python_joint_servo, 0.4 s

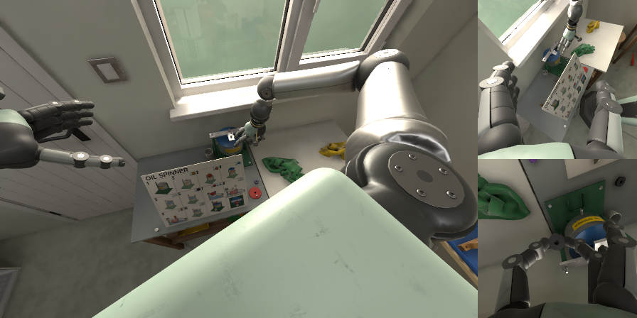R joints 90 64 -111 106 -62 -12 70, 510 -369 219, 18 0 -98, 51 86 9, 21, tips 0 -21 145, 23 78 145, 0 17 146, -23 78 145. L joints 72 61 -38 130 -67 19 173, 457 86 586, 23 -78 -59, -97 -15 -18, 126, tips 0 76 145, 23 -74 147, 0 -74 147, -23 -74 147. Torso joints 842. Base. Camera 114 -39 836, 46 -30 -84, -54 -84 0
right.servo_j([1.572, 1.120, -1.938, 1.844, -1.077, -0.210, 1.228])
right.gripper.move(0.021)
right.move_thumb(0.000, -0.021, 0.145)
right.move_index(0.023, 0.078, 0.145)
right.move_middle(0.000, 0.017, 0.146)
right.move_ring(-0.023, 0.078, 0.145)
left.servo_j([1.259, 1.057, -0.664, 2.276, -1.176, 0.332, 3.014])
left.gripper.move(0.126)
left.move_thumb(0.000, 0.076, 0.145)
left.move_index(0.023, -0.074, 0.147)
left.move_middle(0.000, -0.074, 0.147)
left.move_ring(-0.023, -0.074, 0.147)
torso.move(0.842)
base.move(0.000, 0.000, 0.000)

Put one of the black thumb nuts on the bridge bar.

right.servo_j([1.641, 1.044, -2.000, 1.779, -1.115, -0.205, 0.633])
right.gripper.move(0.006)
right.move_thumb(0.000, -0.011, 0.142)
right.move_middle(0.000, 0.002, 0.140)
left.servo_j([1.257, 1.058, -0.664, 2.276, -1.175, 0.332, 3.013])
